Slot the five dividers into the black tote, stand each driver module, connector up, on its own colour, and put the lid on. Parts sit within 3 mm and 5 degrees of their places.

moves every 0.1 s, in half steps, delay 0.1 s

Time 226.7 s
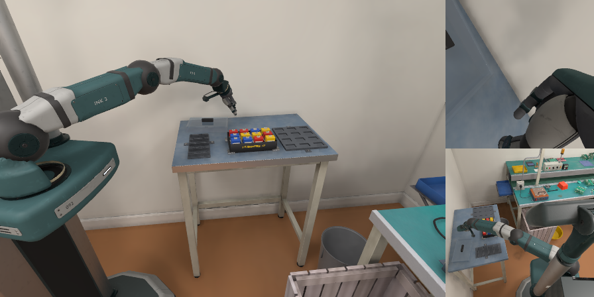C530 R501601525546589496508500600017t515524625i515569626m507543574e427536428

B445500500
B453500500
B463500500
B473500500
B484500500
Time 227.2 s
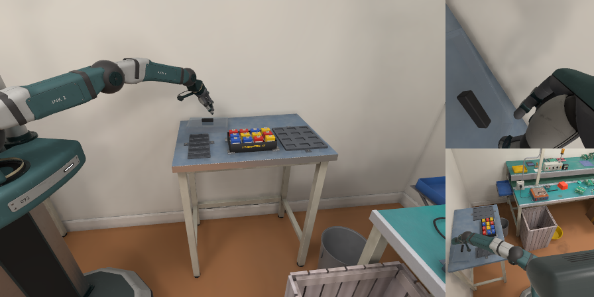C530 R479601529546589496508500600017t515524625i515569626m507543574e404536432

hold
hold
hold
hold
hold
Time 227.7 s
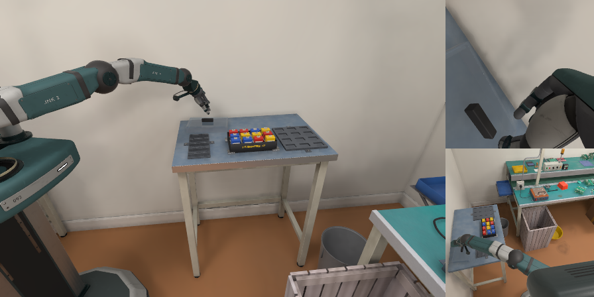C530 R477601530546589496508500600017t515524625i515569626m507543574e403536432

hold
R494532499
R488560501
R491562502
R496540501500500500500
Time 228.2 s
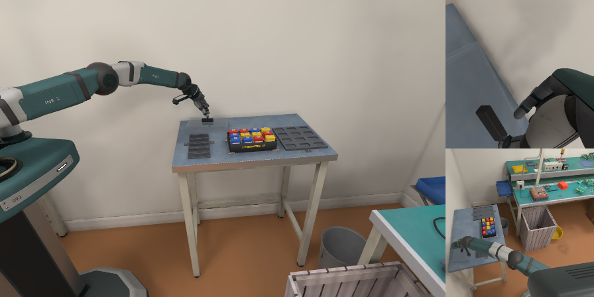C530 R476609530546589496508500600017t515524625i515569626m507543574e403540433

R499520498
hold
hold
Rt500506500i500494500
hold
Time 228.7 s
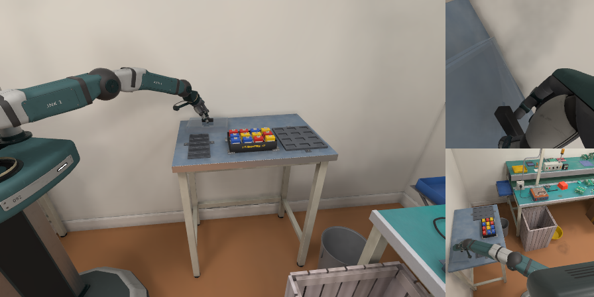C530 R476613530546589496508500600013t515527625i515566626m507543574e403542433

Rt500506500i501494500
Rt500505500i501494500
Rt500505500i501494500
Rt500505500i501494500
Rt500505500i500498500
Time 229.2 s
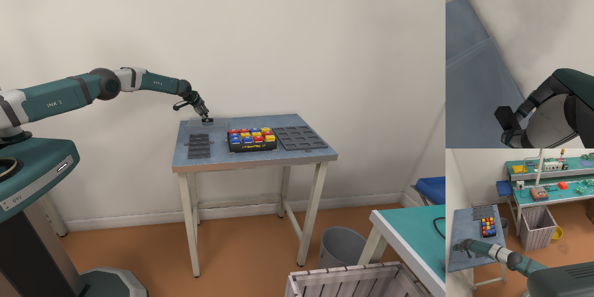C530 R475613530546589496508500600003t515533625i516559626m507543574e403542433

Rt500504498i500495498
Rt500507497i501491496m500501498
Rt501510496i502487495m500500497
R500498500i502489497m500500497
R499486498t501511497m500500497
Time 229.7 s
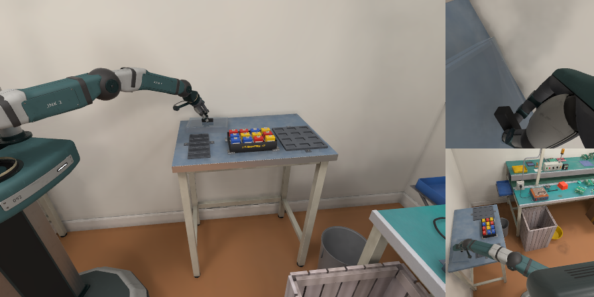C530 R476613530546589496508500600002t515534624i516558625m507543571e403542433

R500470500i502490497m500500497
R500440500m500500497
R496418498
R480412487m500500497
R464424475500498500500
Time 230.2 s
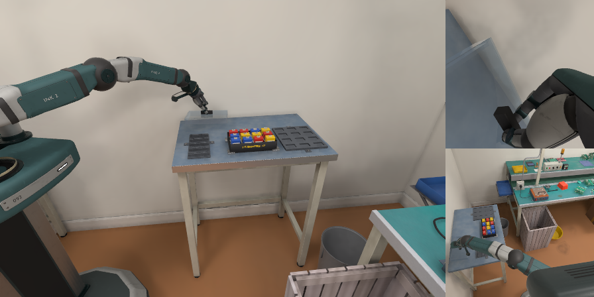C530 R473595528546589497507500600002t515534624i517558626m507544567e401529432

R442452459500496500500m500500497
R425480446498496501500
R416494441498494501500m500501498
R416498441498494501500
R416500441498494501500
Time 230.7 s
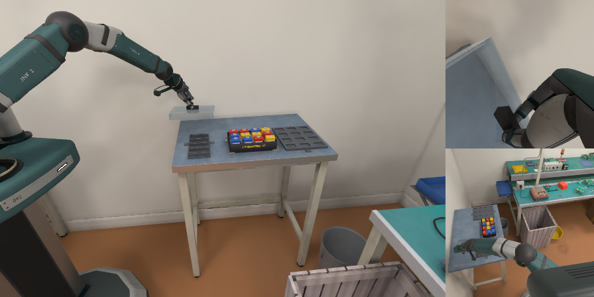C530 R455591516546589499503500600002t515534624i517558626m507544564e391500422

R416500441498494501500
R416500441498494501500
R414500442498492501500
R415500443498492501500
R422500446498492501500
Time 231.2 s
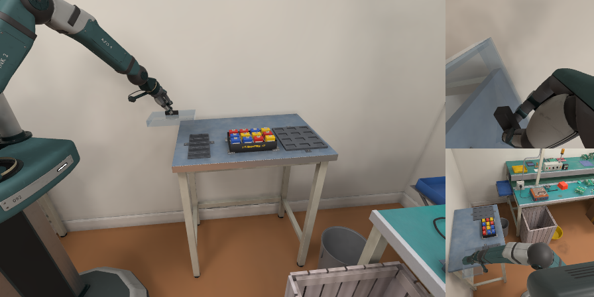C530 R430591499546589503495500600002t515534624i517558626m507545564e380485412

R452500466
R483500488
hold
R500500503498500501500
hold
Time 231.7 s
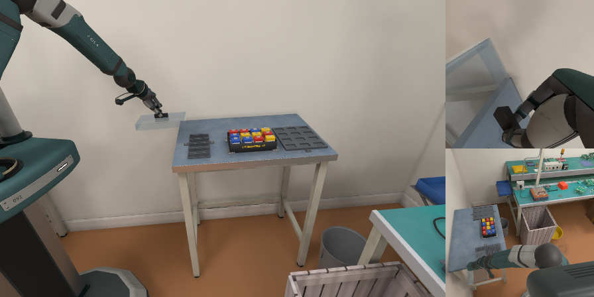C530 R426591496546589503494500600002t515534624i517558626m507545564e377482409

hold
B505500500
B513500500
B523500500
B533500500
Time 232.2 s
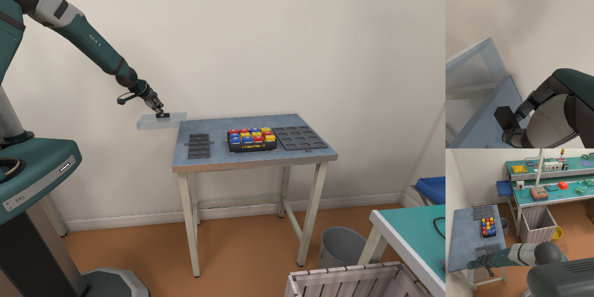C530 R431591495546589502494500600002t515534624i517558626m507545564e382482408

B542500500
B549500500
B556500500
B561500501
B565500501
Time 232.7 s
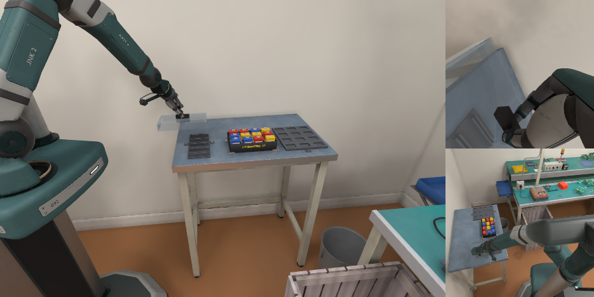C530 R458591489546589502494500600002t515534624i517558626m507545564e409482403

B568500500
B570500500
B570500500
B568500501
Rt502510497m500500499 B565500500
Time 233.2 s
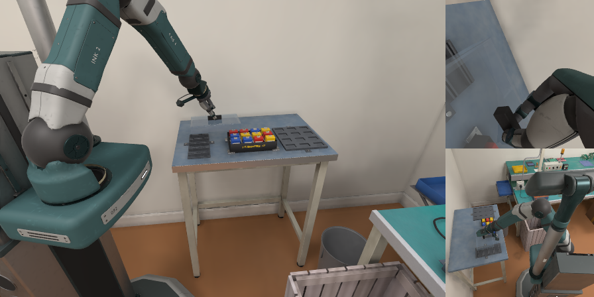C530 R494591482546589503494500600002t515534624i517558626m507545564e445482396

B561500500
B556500500
B548500501
B540500500
B532500500
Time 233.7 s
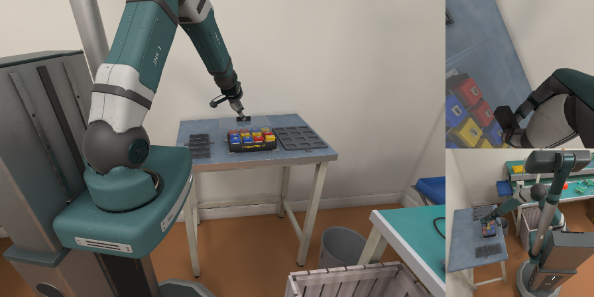C530 R521591477546589503494500600003t516534624i517558626m507545563e473482390

B523500500
B514500500
hold
hold
hold
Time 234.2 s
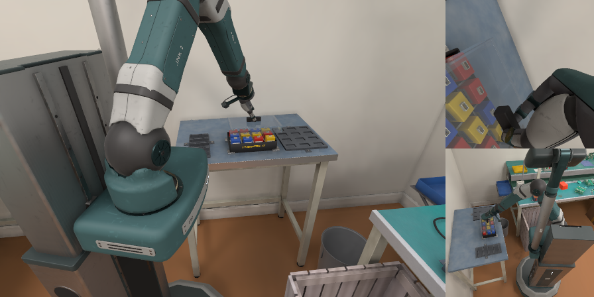C530 R528591476546589503494500600003t516534624i517558626m507545563e479482389

hold
hold
hold
R491516502
R485536504501500502500
